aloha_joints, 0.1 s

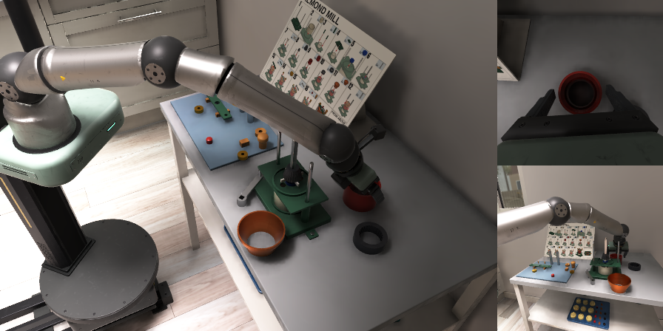R joints -5 69 -4 45 38 50 109, 820 138 58, 31 43 -85, 81 -58 0, 98. Torso joints 492. Camera 821 -591 806, -26 66 -71, 93 36 -1
[-0.089, 1.209, -0.078, 0.788, 0.660, 0.873, 1.903, 0.89, 0.492]

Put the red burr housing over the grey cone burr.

[-0.088, 1.217, -0.076, 0.787, 0.662, 0.866, 1.899, 0.89, 0.492]
